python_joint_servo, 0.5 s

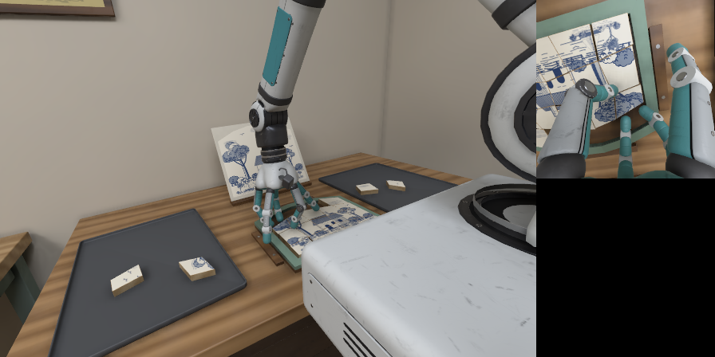R joints -9 28 119 3 41 -16, 472 73 35, -15 1 -99, 91 39 -13, 46, tips 0 -32 147, 90 -29 145, 18 25 147, -18 25 147, -100 -32 140. Torso joints 692. Base. Camera -8 317 341, 86 -38 -34, -43 -90 -9
arm.servo_j([-0.154, 0.489, 2.077, 0.049, 0.721, -0.282])
arm.gripper.move(0.046)
arm.move_thumb(0.000, -0.032, 0.147)
arm.move_index(0.090, -0.029, 0.145)
arm.move_middle(0.018, 0.025, 0.147)
arm.move_ring(-0.018, 0.025, 0.147)
arm.move_little(-0.100, -0.032, 0.140)
torso.move(0.692)
base.move(0.000, 0.000, 0.000)

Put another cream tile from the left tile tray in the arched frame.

arm.servo_j([-0.226, 0.423, 2.073, 0.053, 0.768, -0.211])
arm.gripper.move(0.054)
arm.move_thumb(0.000, -0.035, 0.147)
arm.move_index(0.111, -0.036, 0.131)
arm.move_middle(0.020, 0.028, 0.147)
arm.move_ring(-0.021, 0.029, 0.147)
arm.move_little(-0.111, -0.037, 0.130)
